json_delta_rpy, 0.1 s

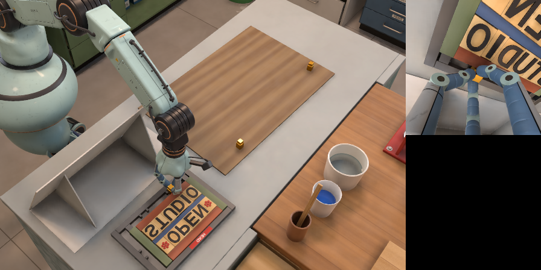R -104 -653 37, -9 0 -100, -99 10 9, 7, tips 0 -5 145, 12 7 148, -13 7 148. Base. Camera -593 -1112 1116, 50 36 -79, 60 -80 1

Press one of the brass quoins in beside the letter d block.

{"arm": {"grip": 0.00, "thumb": {"thumb_x": 0.0, "thumb_y": -1.3, "thumb_z": 1.2}, "index": {"index_x": -1.9, "index_y": -0.9, "index_z": -1.4}, "middle": {"middle_x": 1.8, "middle_y": -1.0, "middle_z": -0.3}}}
